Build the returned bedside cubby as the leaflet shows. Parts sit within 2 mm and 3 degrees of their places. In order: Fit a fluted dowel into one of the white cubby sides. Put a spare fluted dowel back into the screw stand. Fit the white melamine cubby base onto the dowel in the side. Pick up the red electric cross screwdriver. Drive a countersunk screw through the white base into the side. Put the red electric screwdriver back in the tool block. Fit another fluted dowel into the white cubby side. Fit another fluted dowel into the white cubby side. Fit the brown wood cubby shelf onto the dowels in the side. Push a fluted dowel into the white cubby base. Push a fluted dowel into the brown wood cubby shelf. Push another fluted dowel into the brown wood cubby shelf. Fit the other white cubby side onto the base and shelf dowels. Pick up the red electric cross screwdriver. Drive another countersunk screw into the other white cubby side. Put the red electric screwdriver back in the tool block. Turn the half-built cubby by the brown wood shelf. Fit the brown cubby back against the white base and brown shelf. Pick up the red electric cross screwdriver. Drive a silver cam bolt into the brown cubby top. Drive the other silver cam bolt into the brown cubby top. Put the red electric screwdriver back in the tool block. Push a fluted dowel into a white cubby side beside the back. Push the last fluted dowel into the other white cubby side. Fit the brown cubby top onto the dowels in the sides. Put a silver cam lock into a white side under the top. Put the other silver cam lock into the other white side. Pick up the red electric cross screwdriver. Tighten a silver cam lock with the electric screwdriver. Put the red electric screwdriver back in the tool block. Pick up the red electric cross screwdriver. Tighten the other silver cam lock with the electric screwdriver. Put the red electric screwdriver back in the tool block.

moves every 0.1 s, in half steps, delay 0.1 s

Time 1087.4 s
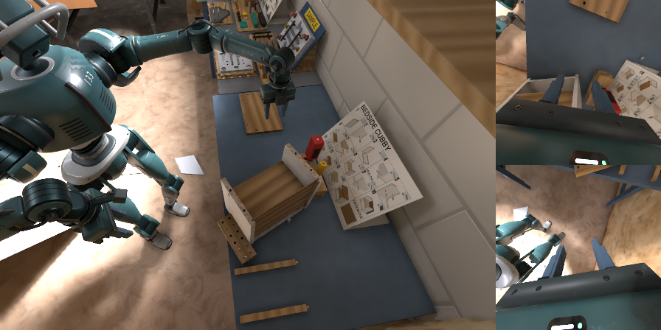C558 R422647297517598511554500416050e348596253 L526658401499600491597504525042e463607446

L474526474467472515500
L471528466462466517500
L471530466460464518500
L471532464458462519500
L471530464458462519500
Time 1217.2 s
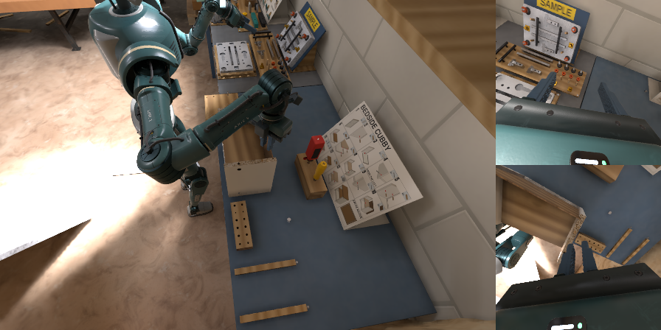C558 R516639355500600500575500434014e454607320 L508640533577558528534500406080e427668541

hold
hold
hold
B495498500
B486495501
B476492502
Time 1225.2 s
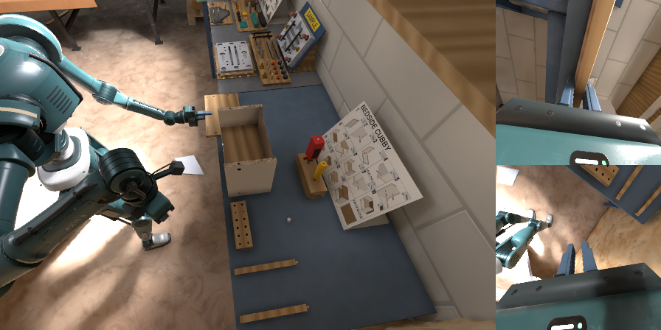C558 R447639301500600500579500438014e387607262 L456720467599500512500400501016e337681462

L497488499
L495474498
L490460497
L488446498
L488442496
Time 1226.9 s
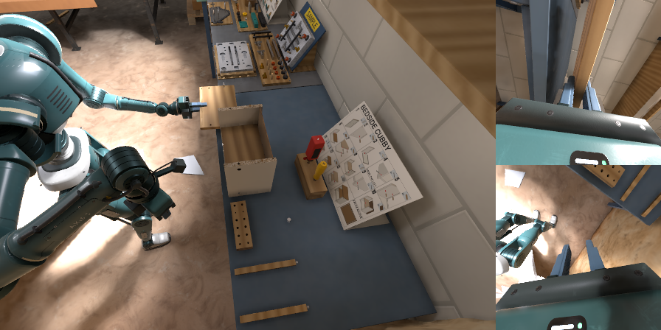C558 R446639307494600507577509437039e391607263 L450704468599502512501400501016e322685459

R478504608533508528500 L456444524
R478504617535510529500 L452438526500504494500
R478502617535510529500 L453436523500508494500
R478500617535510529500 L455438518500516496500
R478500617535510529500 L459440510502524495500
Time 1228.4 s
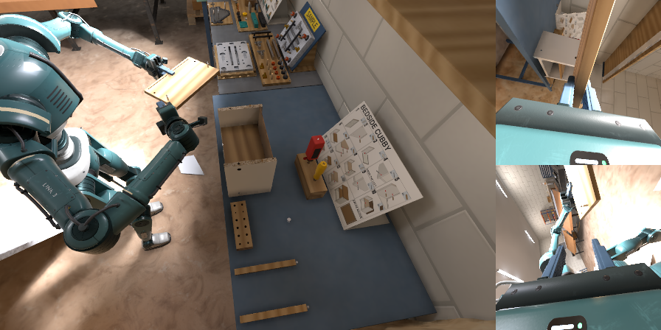C558 R428639402448519583512598485050e421628290 L416663473576499435500400501016e307628515

R481496594525508520500e507590562 L458450502497538497500
R477500582519506514500e500582560 L462454502497536497500
R471500574511504506500e501560556 L469460504497528497500
R466500567505502502500 L477468503497520497500
R468498556 L486480503497512497500
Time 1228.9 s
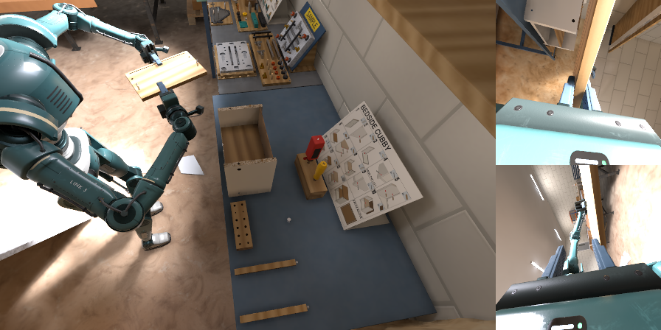C558 R423638422450501587500600499050e423646306 L407653473554500416500400500016e308623516

R476500542 L493488503497508497500
R484500526
R494500511
L500496500495498498500
R499500498
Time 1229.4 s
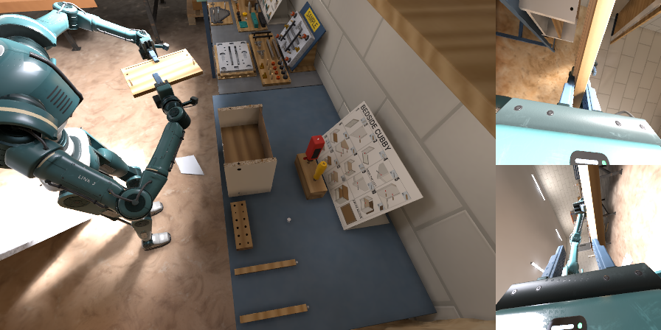C558 R418638430450500587500600500050e424647311 L405652473549499413500400501016e308623516

hold
L499496498497500497500
R500500500
hold
L500496500
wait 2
R500498500 L500494500
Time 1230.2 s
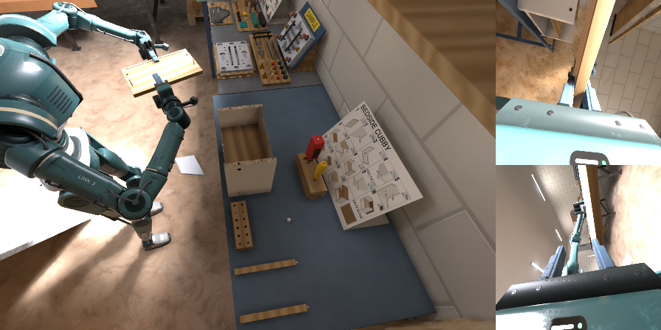C558 R418638430450500587500600500050e424647311 L405652473550498413499400501016e308623516

hold
hold
hold
R499506503
R496514506
R493532509
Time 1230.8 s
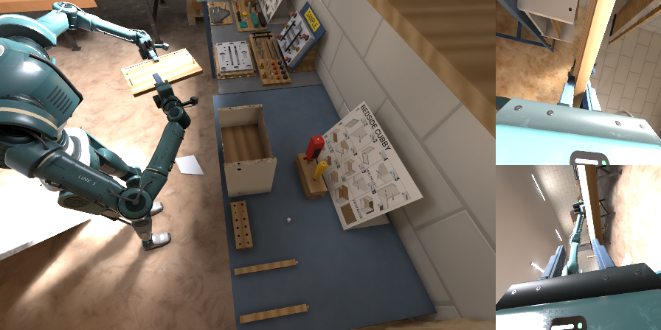C558 R418640431450500587500600500050e424648311 L405651473550498413499400501016e308623516

R491546514502498499500
R488548520
R488538524
R482520531
R476508537e506504530 L499496498
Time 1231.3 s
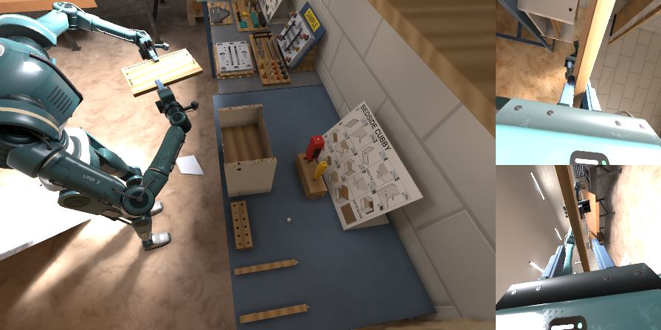C558 R415649437449500586500600501050e422654317 L405651473550498413499400501016e308623516

R474502543e510500535
R475500545
R479498534
R485498521
R493500509500500500500
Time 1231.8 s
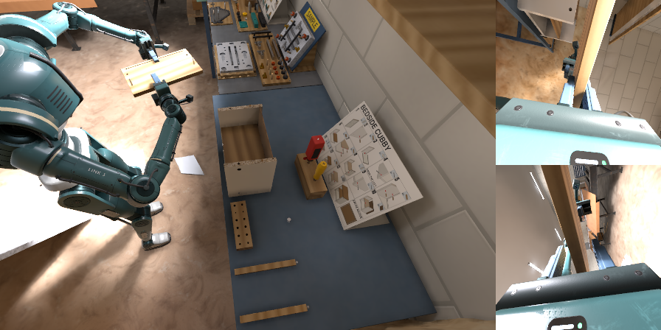C558 R409649446449500586500600500050e423655325 L405651473550498413499400501016e308623516

hold
hold
R500500500500500500460
R500500500500500500460
R500500500500500500460
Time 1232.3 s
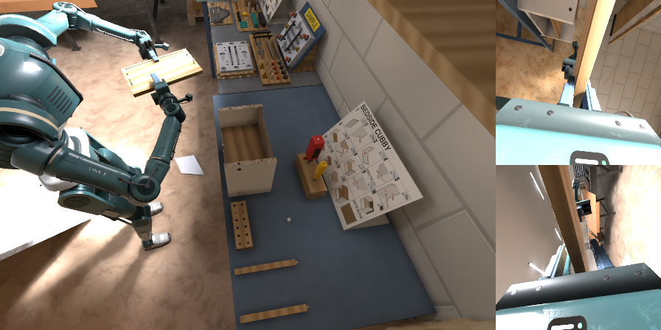C558 R409649447449500586500600500038e423655326 L405651473550498413499400501016e308623516

R500498500500500500462
hold
hold
hold
hold
hold
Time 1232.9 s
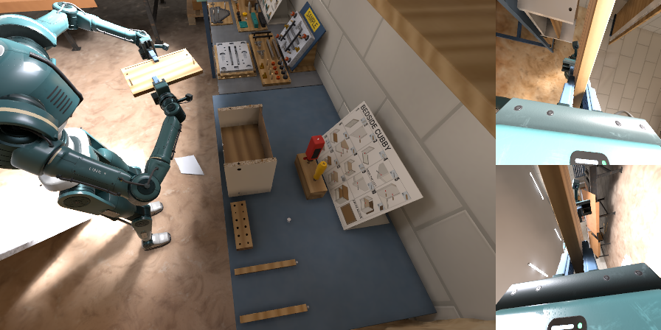C558 R409649447449500586500600500016e423655326 L405651473550498413499400502016e308623516

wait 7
L500498500500500500526
hold
hold
hold
hold
hold
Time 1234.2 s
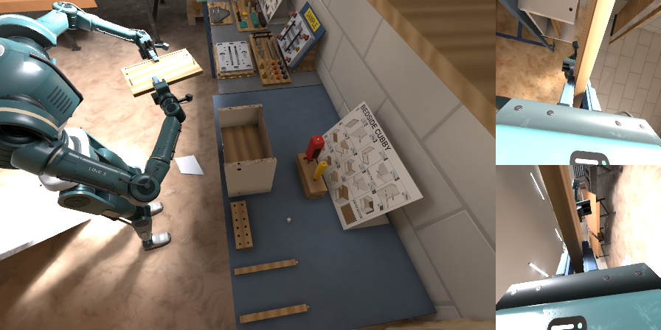C558 R409649447449500586500600500016e423655326 L405651473550499413499400501017e308623516

hold
hold
hold
hold
hold
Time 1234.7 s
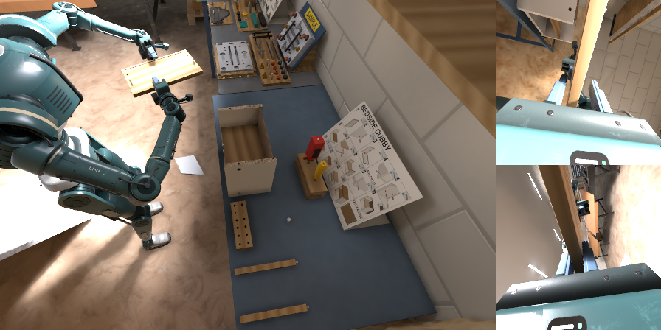C558 R409650447449501586500600499016e424654326 L405651473550498413499400502042e308623516

hold
L496500506
L490500517
L479500534
L468502554
L461502565
L463500564
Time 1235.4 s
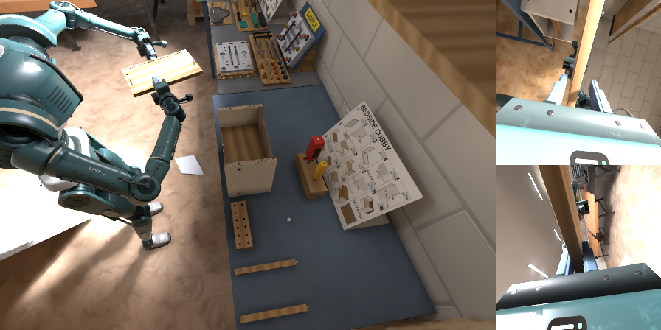C558 R409650447449501586500600499016e424654326 L399652484550498413499400501042e304621516

L471500550
L483500528
L492500512
hold
hold
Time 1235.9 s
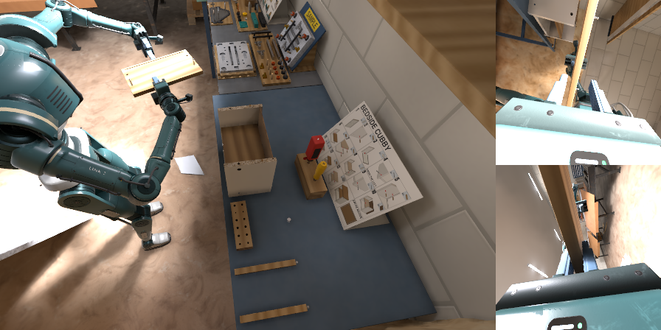C558 R409650447449501586500600499016e424654326 L395652492550498413499400502042e303621516

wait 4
L499500498
hold
hold
L500500500
hold
R501496497504500499500
R501494493502500495500
R509486484497500488500
R516480476495500483500
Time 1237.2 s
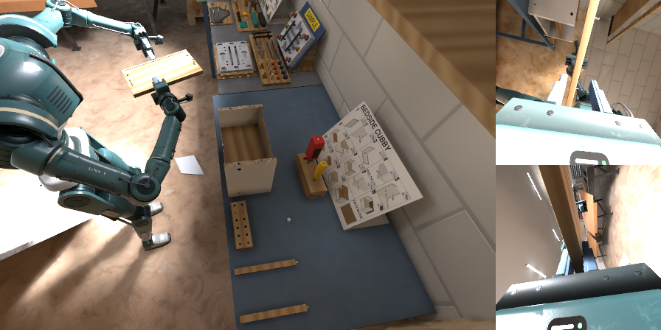C558 R410648445450507586506600496016e425652324 L395652492550498413499400502042e303621516

R523472465492500473500
R528466457489500468500
R534458450487500462500e526416457
R537460447484498461500e520414460
R537460447484500461500
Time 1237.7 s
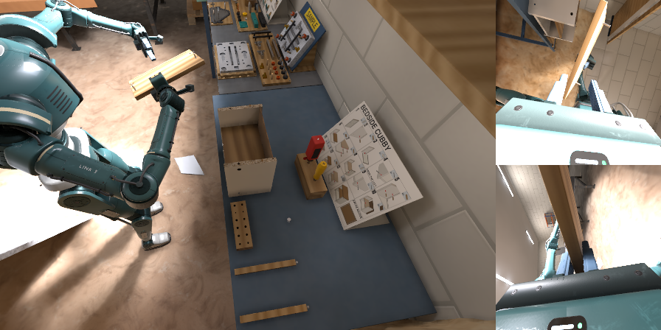C558 R419640432456536582538590480016e433631314 L395652492550498413499400502042e303621516

R538460448486500460500
R538458448486500460500
R538460448484498461500
R536462451484498461500
R535462454486500460500
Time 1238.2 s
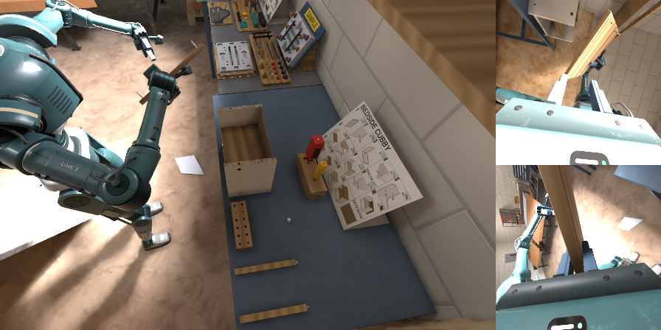C558 R428630418474564573568565467016e433614306 L395652492550498413499400502042e303621516

R535462454486500458500e491452478
R535462454484500459500e490448480
R534464454484500461500
R534464454484498461500
R536462455484498459500
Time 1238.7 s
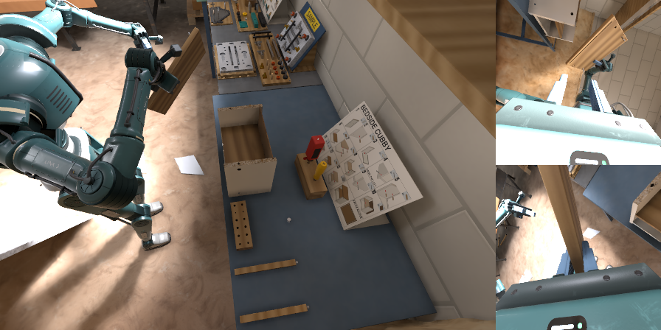C558 R437623407499579561585532459016e431601302 L395652492550498413499400502042e303621516

R536464455484500459500
R536472460484500459500
R533480463484500459500
R533490470484498459500
R533498474484498459500
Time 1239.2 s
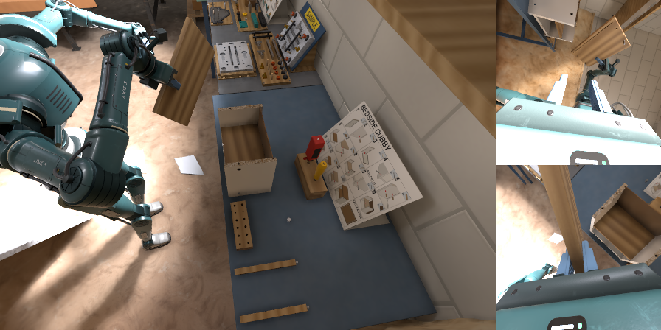C558 R447617397531583546590490457016e429595300 L395652492550498413499400502042e303621516

R532506477484500459500
R530508477484500459500
R528508478482498460500
R529510480482498460500e497496497
R530510479484500459500
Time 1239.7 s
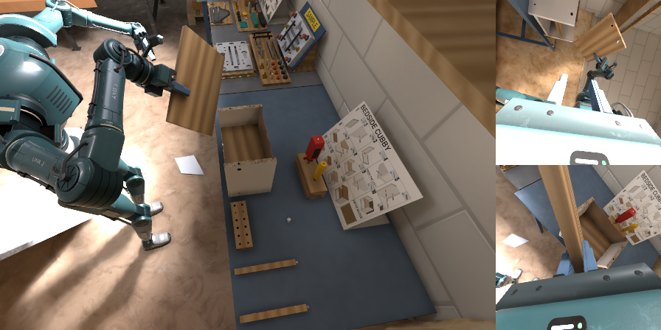C558 R455621391561573532579450464016e428594300 L395652492550498413499400502042e303621516

R530508479484500459500
R530512479481500458500
R530514479481498458500
R532516479482498460500
R533518476484500459500
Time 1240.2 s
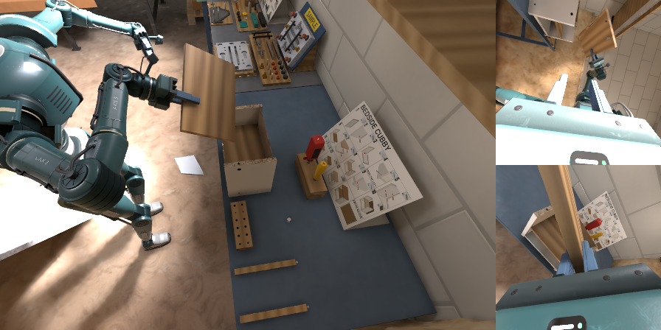C558 R465626384586547520551417477016e429597299 L395652492550498413499400502042e303621516

R532518477483500457500
R530518477481500458500e502522499
R532518477481500458500e501520497
R532518479484500459500e501522497
R535520480485500463500
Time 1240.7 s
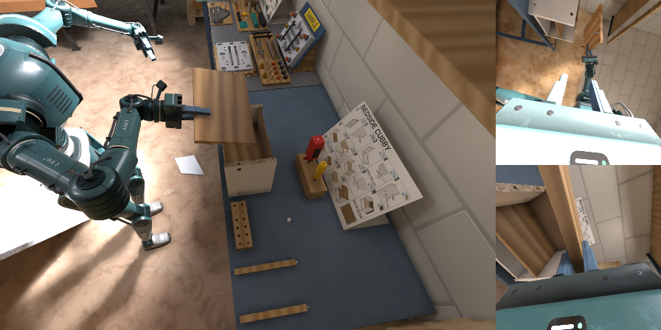C558 R474633378598515514517402494016e429604298 L395652492550498413499400502042e303621516

R537520485487500468500
R542524487490498476500
R548528490494498485500
R545530493498500490500
R537532496
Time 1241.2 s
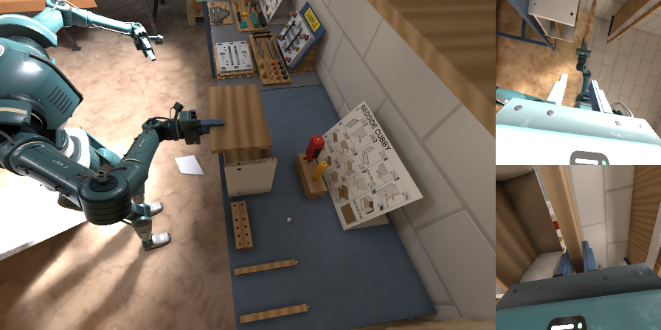C558 R487641376599502514501400501016e429609298 L395652492550498413499400502042e303621516

R523532499
R511528500e507508512
R503520501
R500510500
R500504500
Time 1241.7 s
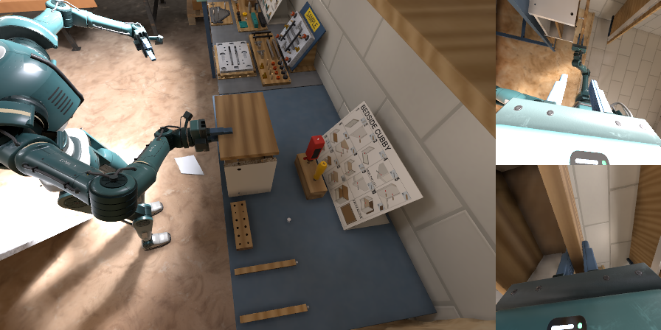C558 R489648376599502514502400501016e431612301 L395652492550498413499400502042e303621516

hold
hold
hold
R498496501502500495500
hold
hold
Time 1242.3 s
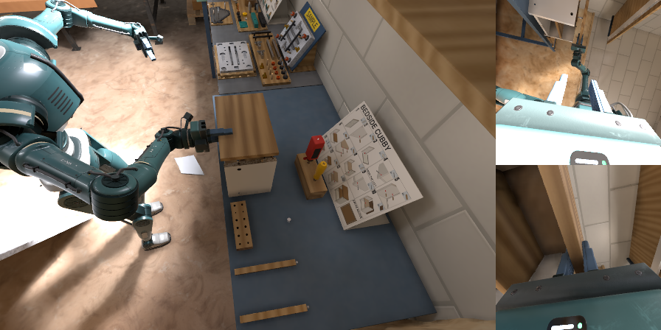C558 R489648376599501514501400501016e431612301 L395652492550498413499400502042e303621516

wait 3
R498494501
R498492501
hold
hold
R500496500503500497500
hold
R500498500
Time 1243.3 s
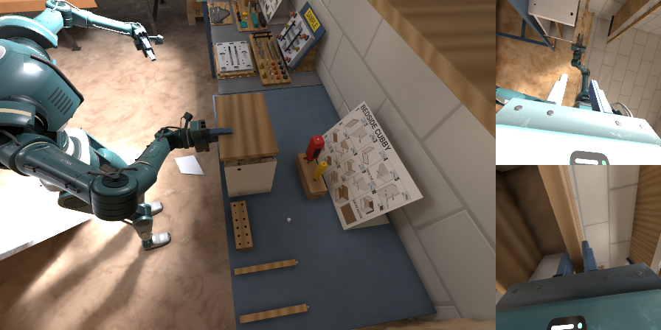C558 R489648376599501514501400501016e431612301 L395652492550498413499400502042e303621516

R500502500505500496500
R499506498509500496500
R499510498512500497500
R499510498509500496500
R500504500
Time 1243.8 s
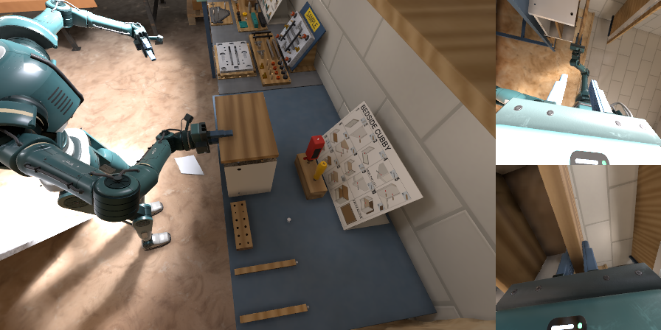C558 R489651375599499514500400495016e431614302 L395652492550498413499400502042e303621516

R500500500504500499500
hold
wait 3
R497496499
hold
hold
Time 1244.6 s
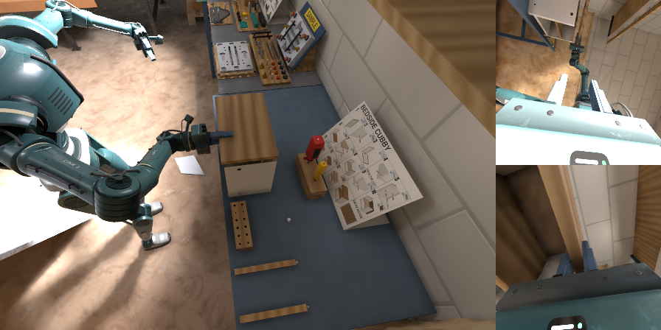C558 R489651375599500514501400495016e431615301 L395652492550498413499400502042e303621516

hold
hold
hold
R500498500
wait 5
R500498500
hold
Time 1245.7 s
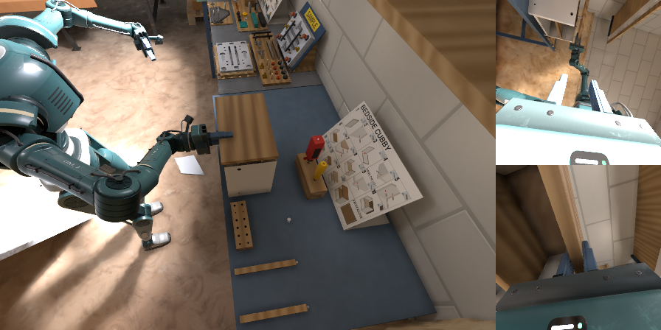C558 R490652375599500514501400495016e431615302 L395652492550498413499400502042e303621516

hold
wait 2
R498498501
R498500501
R500502500
R499500498
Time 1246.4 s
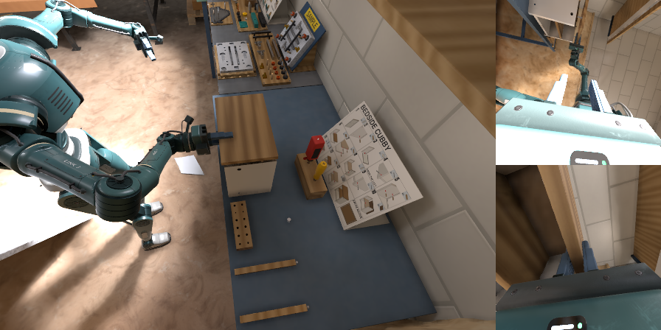C558 R489652375599500514501400495016e431615302 L395652492550498413499400502042e303621516

hold
hold
hold
hold
hold
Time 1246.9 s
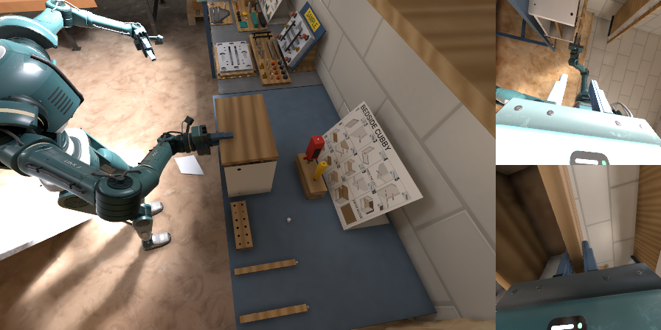C558 R489653375599500515500400495016e431615302 L395652492550498413499400502042e303621516

R499492498
R499490498
R499486498
hold
R498492501
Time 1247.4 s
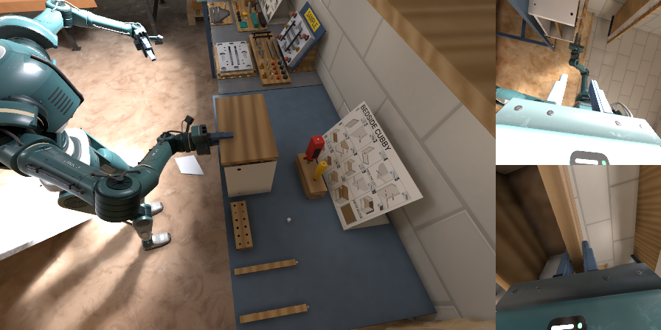C558 R490651375599500514501400495016e431615301 L395652492550498413499400502042e303621516

hold
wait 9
R498498501
R498500501
R500502500
R500504500
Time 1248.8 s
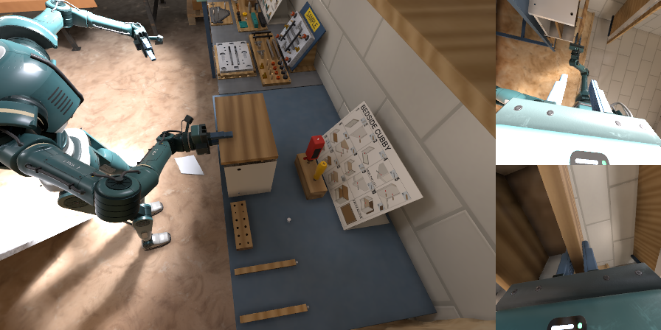C558 R489652375599500514501400495016e431615302 L395652492550498413499400502042e303621516

hold
R498500501
hold
hold
hold
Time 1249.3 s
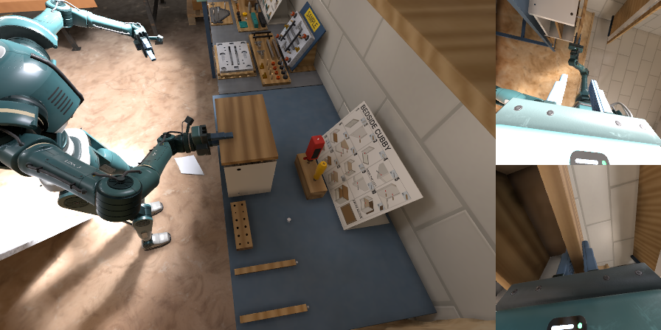C558 R489653375599500515500400495016e431616302 L395652492550498413499400502042e303621516

hold
R499496498506502498500
hold
R499498498
R497498497
R499498496
R499498496506502498500
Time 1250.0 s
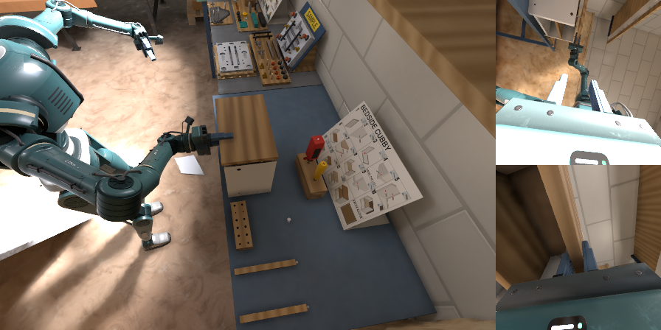C558 R489653375599500515500400495016e431616302 L395652492550498413499400502042e303621516

R499498496
hold
hold
R499498496503502497500
hold
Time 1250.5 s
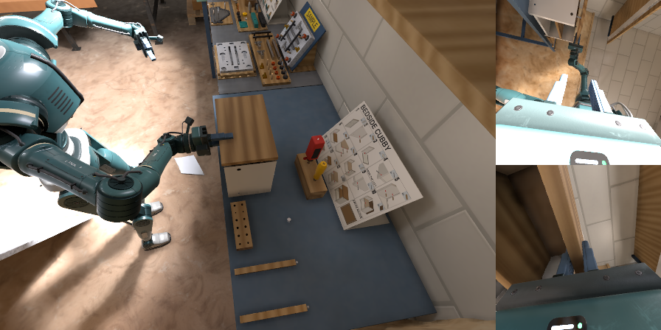C558 R489654375599499515500400495016e431616302 L395652492550498413499400502042e303621516

R499500498501502497500
R499500498499504496500
R497500499
R499498498501502497500e503496507
hold
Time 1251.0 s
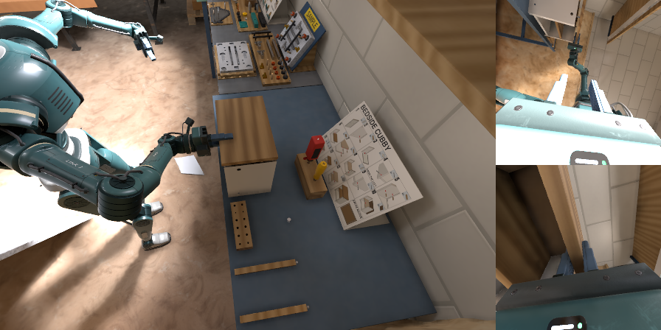C558 R489655376599500514500400497016e431616303 L395652492550498413499400502042e303621516

hold
hold
hold
R497498497
R497502497
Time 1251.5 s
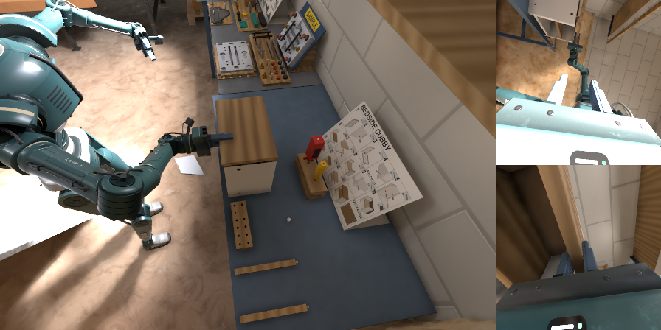C558 R489655376599499514500400497016e431616303 L395652492550498413499400502042e303621516

R497508497
R497510497
R497512497501502497500
R497512497
R497508497
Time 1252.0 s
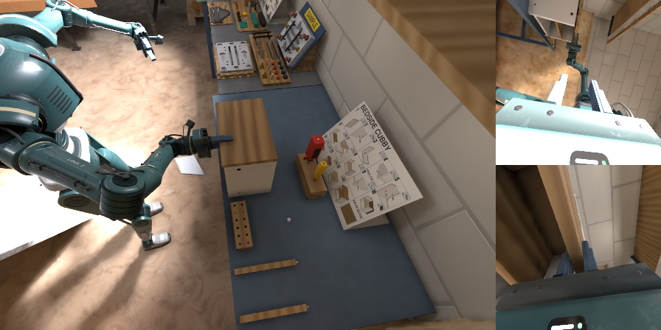C558 R489658376599499514500400497016e432618304 L395652492550498413499400502042e303621516

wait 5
R496500495
R496498495
R496498495497502499518
R494498496
R486502497
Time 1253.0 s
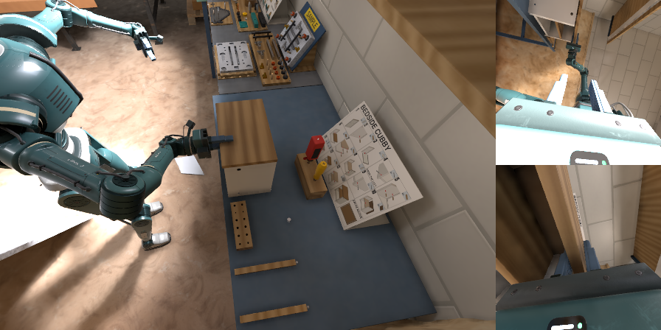C558 R489657375599499513500400498030e432617304 L395652492550498413499400502042e303621516

R464504497
R439502494e497502493
R424502492e494512490
R424500492e490524485
R450502494e491522488
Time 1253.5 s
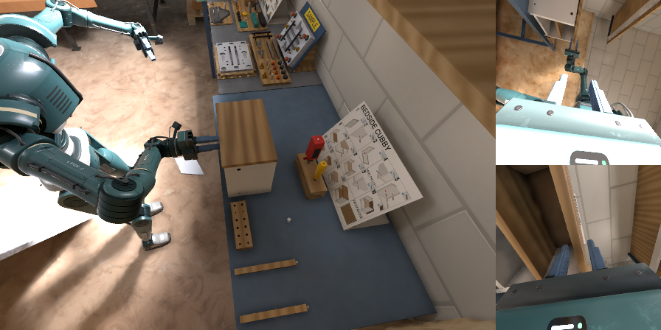C558 R472658373599500513500400498034e430621301 L395652492550498413499400502042e303621516

R478500498e496512495
R494500500
hold
hold
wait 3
R503502501
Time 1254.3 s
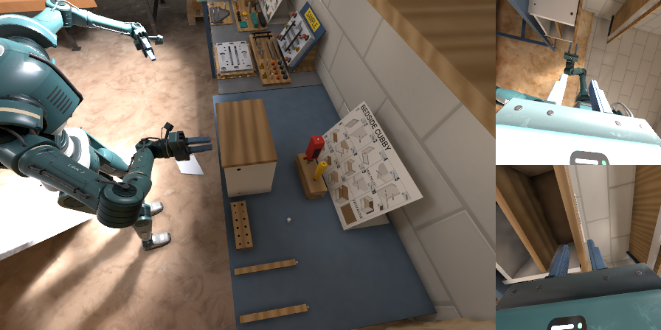C558 R470658373599499513499400498034e429622300 L395652492550498413499400502042e303621516

hold
hold
hold
R499502496501502504500
R498504490503506507500
R497508475507516512500
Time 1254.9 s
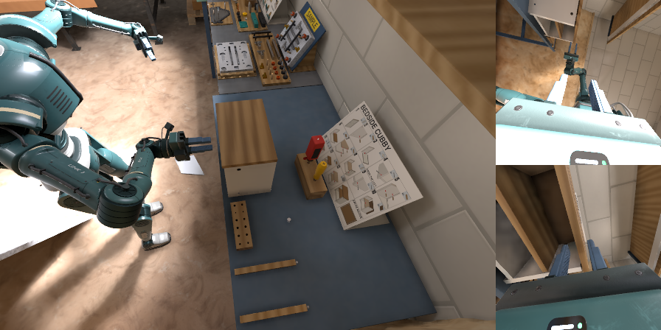C558 R470658372599502511502400497034e429622300 L395652492550498413499400502042e303621516

R496512463512524519500
R495516450517532526500
R494518442521538532500
R494520442522540534500
R491520445523538536500
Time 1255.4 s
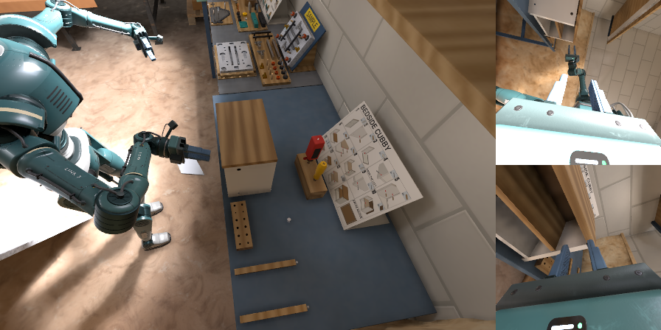C558 R469664357593531481526407475034e427623297 L395652492550498413499400502042e303621516

R489516451524538538500e491488484
R485514457524538538500e494482485
R476510462524538538500
R470508467526536539500
R464502475526536539500
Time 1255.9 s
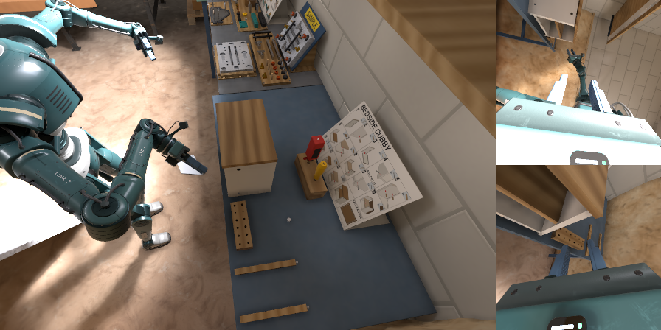C558 R464666347569564466541426446034e424620292 L395652492550498413499400502042e303621516

R460496480525534542500
R452488489525532542500
R448480493526530543500
R444470499527526545500
R439458503527524545500
